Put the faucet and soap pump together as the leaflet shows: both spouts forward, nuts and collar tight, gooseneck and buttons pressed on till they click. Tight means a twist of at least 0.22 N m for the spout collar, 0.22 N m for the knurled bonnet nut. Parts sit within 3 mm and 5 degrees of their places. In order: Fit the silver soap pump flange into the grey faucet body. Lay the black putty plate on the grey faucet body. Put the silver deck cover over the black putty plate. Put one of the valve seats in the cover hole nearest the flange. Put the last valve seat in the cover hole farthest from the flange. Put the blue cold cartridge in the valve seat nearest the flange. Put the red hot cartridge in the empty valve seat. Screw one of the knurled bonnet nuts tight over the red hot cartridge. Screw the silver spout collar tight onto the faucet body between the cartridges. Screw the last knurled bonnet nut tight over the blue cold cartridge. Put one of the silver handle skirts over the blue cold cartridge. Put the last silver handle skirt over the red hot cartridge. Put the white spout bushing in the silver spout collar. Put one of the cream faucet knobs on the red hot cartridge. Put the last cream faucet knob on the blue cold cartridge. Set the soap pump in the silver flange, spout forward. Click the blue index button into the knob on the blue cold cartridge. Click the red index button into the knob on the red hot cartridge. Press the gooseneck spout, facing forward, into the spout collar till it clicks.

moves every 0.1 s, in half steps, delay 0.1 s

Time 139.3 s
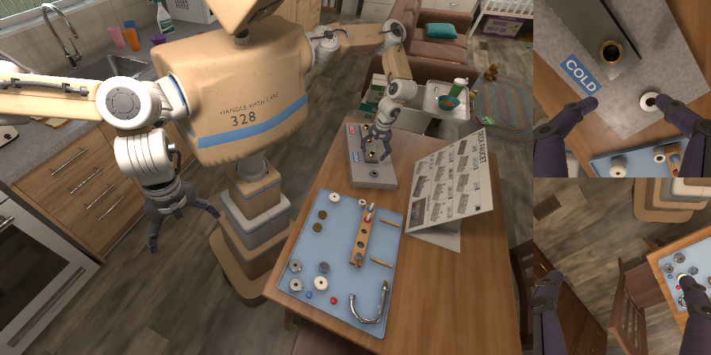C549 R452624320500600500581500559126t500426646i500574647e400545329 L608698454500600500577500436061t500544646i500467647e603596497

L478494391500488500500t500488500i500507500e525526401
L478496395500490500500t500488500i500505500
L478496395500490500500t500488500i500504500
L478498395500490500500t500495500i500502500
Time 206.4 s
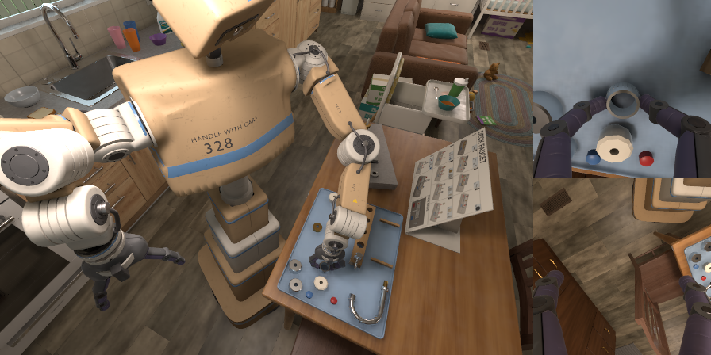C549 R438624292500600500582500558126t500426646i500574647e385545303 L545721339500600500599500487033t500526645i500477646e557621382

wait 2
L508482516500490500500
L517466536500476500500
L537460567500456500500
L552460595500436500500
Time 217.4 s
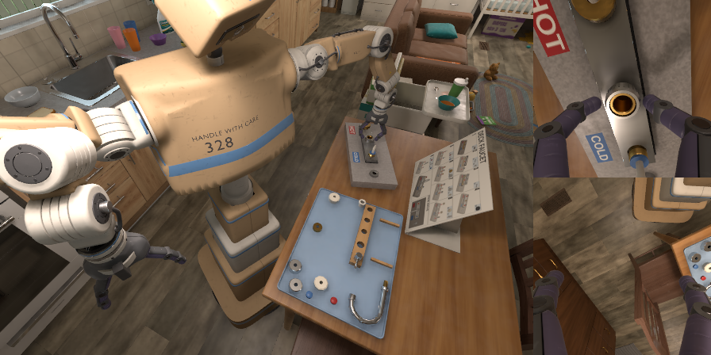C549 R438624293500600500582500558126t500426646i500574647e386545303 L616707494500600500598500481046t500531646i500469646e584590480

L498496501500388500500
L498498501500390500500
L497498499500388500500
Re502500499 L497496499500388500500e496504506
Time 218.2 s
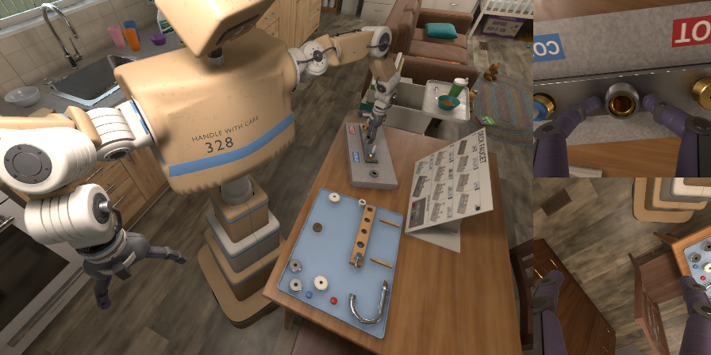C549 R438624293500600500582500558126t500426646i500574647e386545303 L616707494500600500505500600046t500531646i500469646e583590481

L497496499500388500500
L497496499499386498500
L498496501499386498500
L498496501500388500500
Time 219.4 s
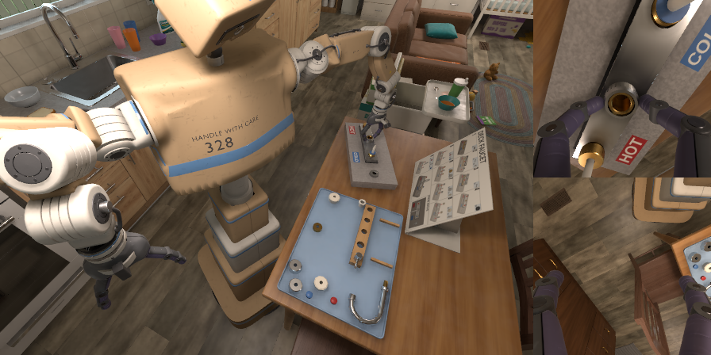C549 R438624293500600500582500558126t500426646i500574647e386545303 L616707494500600500407500463037t500526646i500473647e583590482

Lt500475489i500537482
L497496499500508500500t500475490i500535484
L497496499500548500500t500482494i500527490
L497496499500590500500t500488497i500518494
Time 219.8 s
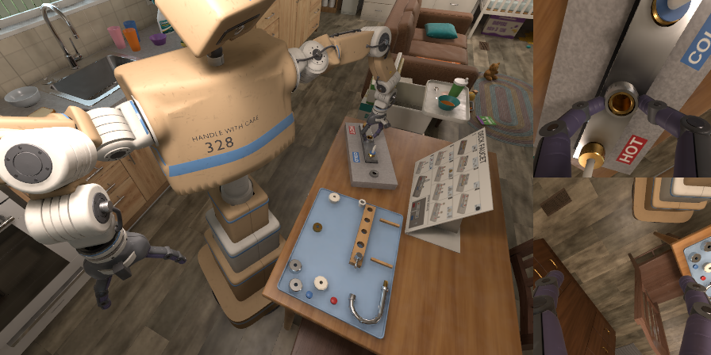C549 R439624293500600500582500558126t500426646i500574647e386545303 L616707494500600500406500465033t500524645i500475646e583591481

L497496499500608500500t500490498i500517496
L497496499500614500500t500487497i500520494
L496498500500614500500t500485495i500523492
L496498500500612500500t500483494i500525491
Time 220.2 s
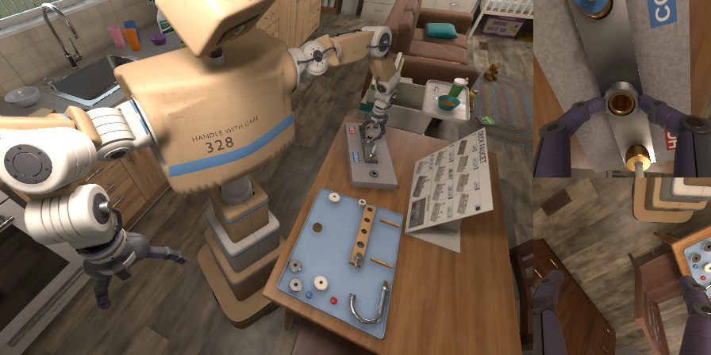C549 R438624293500600500582500558126t500426646i500574647e386545303 L617707494500600501408500539034t500525646i500474646e583590481

L496498500500614500500t500483494i500527490
L496498500500614500500t500482494i500528489
L496496500501612502500i500527490
L496496500501612502500t500483494
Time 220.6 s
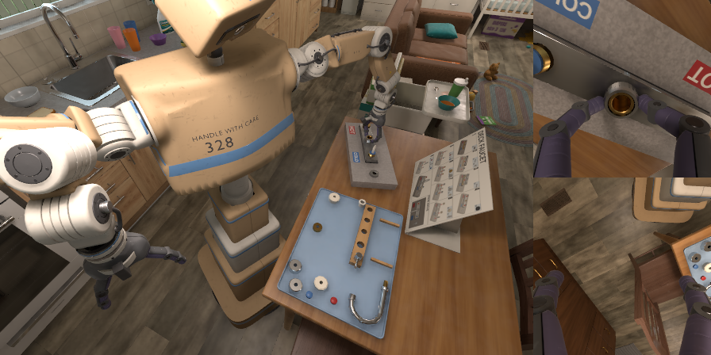C549 R439624293500600500582500558126t500426646i500574647e386545303 L617707494501600500470500595034t500524645i500474646e583590481

L496498500500616500500i500526490
L496498500500614500500
L494496501500612500500
L494496501500614500500
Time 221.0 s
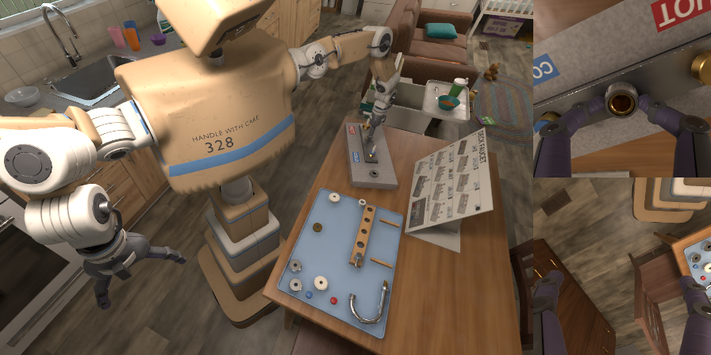C549 R438624293500600500582500558126t500426646i500574647e386545303 L617707494500600500552500585034t500525645i500474646e584590481

L494498501500612500500
L494498501500614500500
L495496503500614500500
L495496503500614500500
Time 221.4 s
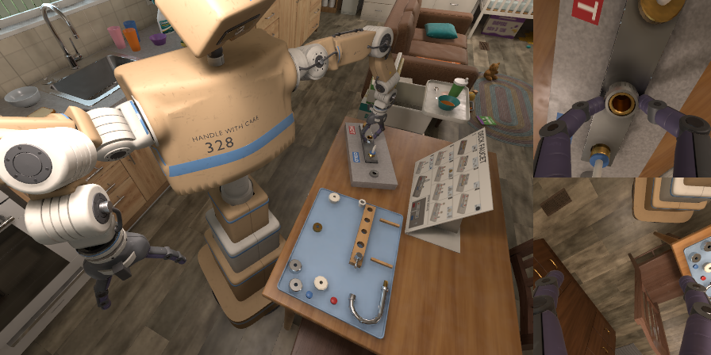C549 R438624293500600500582500558126t500426646i500574647e386545303 L617707494501600500599499516033t500525646i500475646e584590480

L495498503502614499500
L496498502502616499500
L496496502500612500500
L497496504500614500500
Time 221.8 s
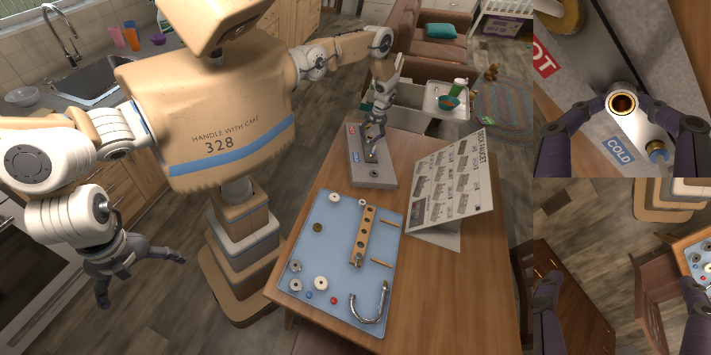C549 R438624293500600500582500558126t500426646i500574647e386545303 L617707494500600500576499435033t500525645i500475646e584590480

L497498504500614500500
L496496502500612500500t500487496i500520494
L498496501500614500500t500495499i500507499
L498498501500608500500t500501500i500499500
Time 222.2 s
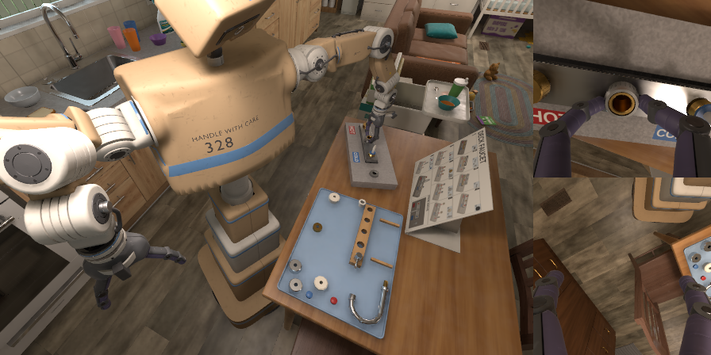C549 R438624293500600500582500558126t500426646i500574647e386545303 L616707494499600499501499400034t500525646i500475646e584590480

L498496501499566498500t500503500i500497500
L498498501499518498500t500504500i500496500
L498498501500460500500
L497496499500410500500t500503500
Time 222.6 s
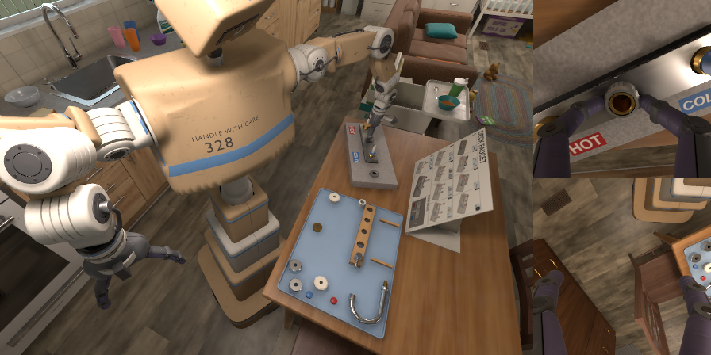C549 R438624293500600500582500558126t500426646i500574647e386545303 L616707494500600500452499412040t500528646i500472646e584590480

Re502500499 L497496499502390499500i500498500e495500507
L498496501502388499500t500502500
L497496499500380500500
L496496502500382500500
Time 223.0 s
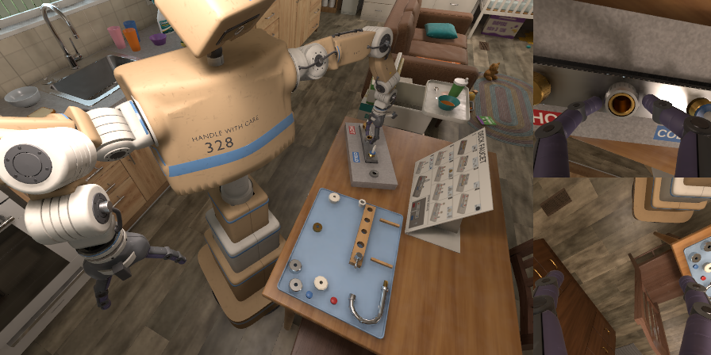C549 R438624293500600500582500558126t500426646i500574647e386545302 L617707494500600500522500403045t500531646i500469646e584590481

L496498502500386500500
L496498502500388500500
L497496499500386500500
L497496499500386500500
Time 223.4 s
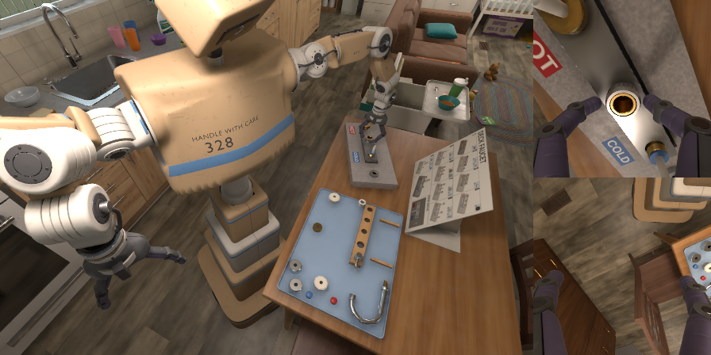C549 R438624293500600500582500558126t500426646i500574647e386545302 L616707494500600500589500455046t500532646i500469646e584590481

L497496499500386500500
L498498501500388500500
L498498501500388500500
L497496499500388500500
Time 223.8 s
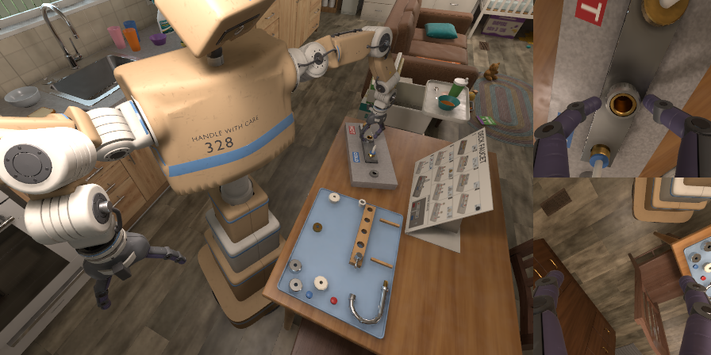C549 R438624293500600500582500558126t500426646i500574647e386545302 L616707494500600500592500538046t500532646i500469646e584590481

L498496501500386500500
L498496501500388500500
L497498499500388500500
L497498499500388500500
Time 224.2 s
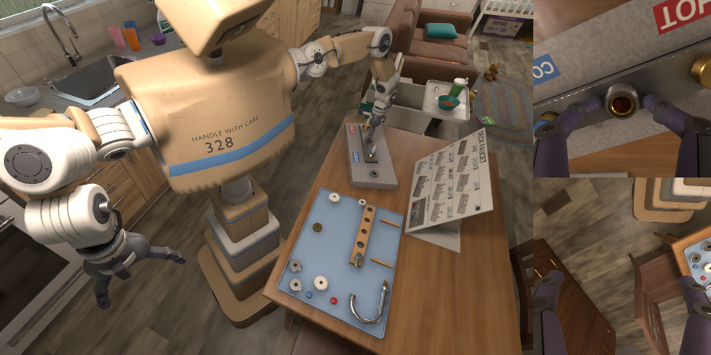C549 R438624293500600500582500558126t500426646i500574647e386545302 L617707494500600500531500595046t500532646i500469646e583590481

L498496501500386500500
L496496502500386500500
L496496502500388500500
L498496501500388500500
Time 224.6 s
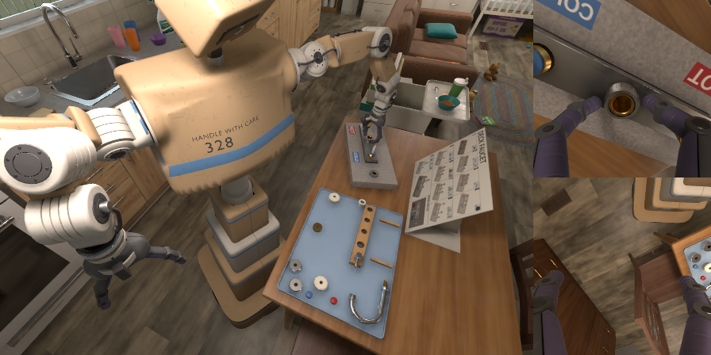C549 R438624293500600500582500558126t500426646i500574647e386545302 L616707494500600500449500586046t500532646i500469646e583591481

L498496501500388500500
L497498499499386498500t500495500i500505500
L497498499499386498500
L496496502500396500500i500505500
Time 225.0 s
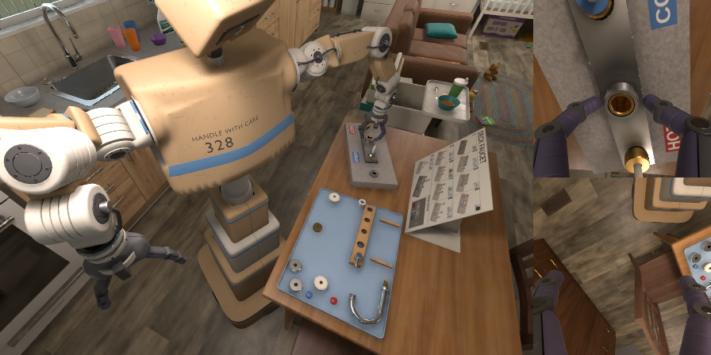C549 R438624293500600500582500558126t500426646i500574647e386545302 L616707494500600500402500518045t500531646i500470646e583591481

L498496501500436500500t500496500i500505500
Lt500493498i500512497
Lt500483494i500527490
Lt500475489i500537482
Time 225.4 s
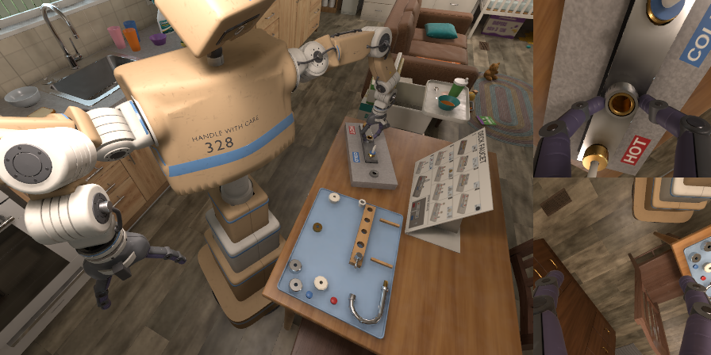C549 R438624293500600500582500558126t500426646i500574647e386545302 L617707494500600500405500468035t500526646i500474647e583591481

L496496500500508500500t500479492i500532486
L496496500500548500500t500479492i500531487
L496496500500590500500t500480493i500530488
L496496500500610500500t500481494i500529489
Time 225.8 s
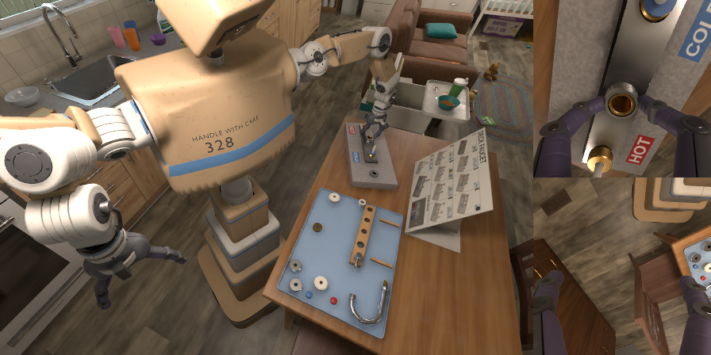C549 R439624293500600500582500558126t500426646i500574647e386545302 L617707494500600500401500483032t500524645i500475646e583591481

L496496500500614500500
L496496500500614500500t500482494i500528489
L496496500500612500500t500483494i500527490
L496496500500610500500t500484495i500525491
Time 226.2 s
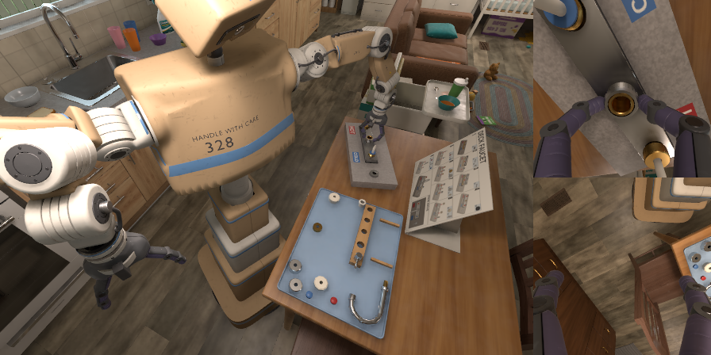C549 R438624293500600500582500558126t500426646i500574647e386545303 L617707494500600500422500563033t500524645i500475646e584590481

L496496500500614500500t500485495i500524491
L496496500501614502500i500524492
L496496500501614502500t500486495i500523492
L496496500500612500500i500522492
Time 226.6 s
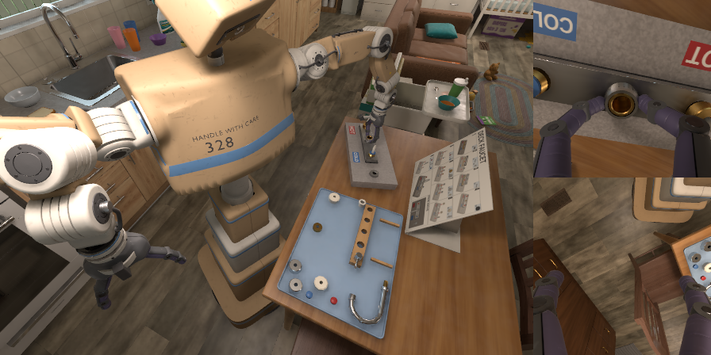C549 R439624293500600500582500558126t500426646i500574647e386545303 L617707494500600500496500600033t500524645i500475646e584590480

L494496501500612500500
L494496501500612500500
L495496503500614500500t500485495
L495496503500614500500
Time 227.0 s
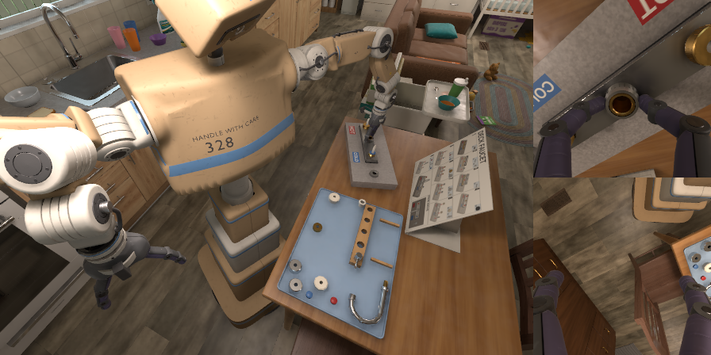C549 R439624293500600500582500558126t500426646i500574647e386545303 L617707494500600500572500569033t500525645i500475646e584590480

L496496502500614500500t500484495i500523492
L496496502500612500500
L496496502500612500500
L496496502502612499500
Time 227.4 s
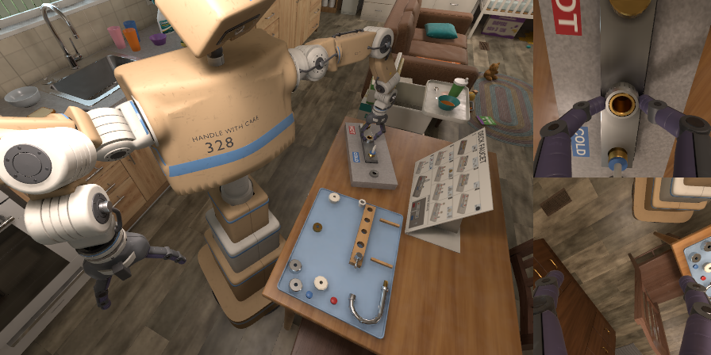C549 R438624293500600500582500558126t500426646i500574647e385545303 L617707494500600500599500490033t500525646i500476646e584590480

L496496502502612499500
L496496502500614500500
L496496502500610500500t500485495i500522492
L496496502500612500500
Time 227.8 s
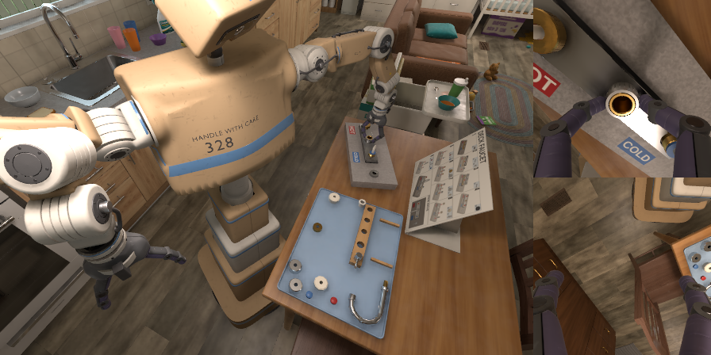C549 R438624293500600500582500558126t500426646i500574647e386545303 L617707494500600500558500418033t500525646i500476646e584590480

L498496501500614500500t500488497i500516495
L498496501500614500500t500496499i500506499
L498496501500604500500t500501500i500499500
L497496499500568500500t500503500i500497500
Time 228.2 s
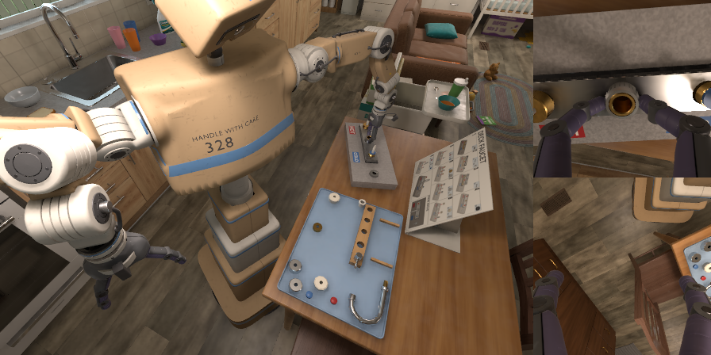C549 R438624293500600500582500558126t500426646i500574647e386545303 L617707494500600500477500403034t500526646i500475646e584590480

L497498499500518500500t500505500i500495500
L498498501499460498500t500505500i500495500
L498496501499412498500
L498496501500390500500
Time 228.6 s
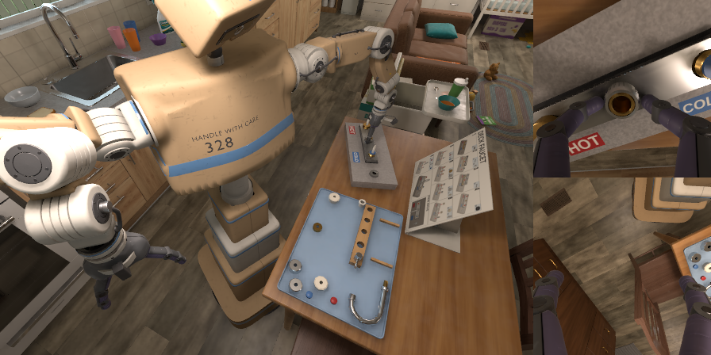C549 R438624293500600500582500558126t500426646i500574647e386545303 L617707494500600500461500408043t500530646i500471647e584590480

L496496502500386500500
L496496500500384500500
L497496499500388500500
L497498499500388500500
